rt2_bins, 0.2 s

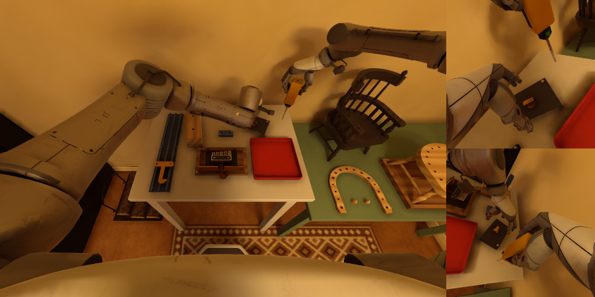R 739 -292 222, 3 -2 -100, 43 90 0, 36, tips 14 23 134, 24 75 135, 7 75 135, -10 75 131. L 728 -150 81, 6 -1 -100, -93 35 -6, 97, tips 9 5 134, 25 -109 136, 6 -108 135, -11 -44 71. Base. Head 0 55. Camera 131 -4 680, 57 0 -82, 0 -100 0

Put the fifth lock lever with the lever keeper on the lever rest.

0 128 128 128 128 128 128 204 128 128 128 128 128 128 128 128 128 128 128 128 114 139 129 128 128 108 15 128 132 127 128 128 128 128 128 128 128 128 128 128 128 128 128 128
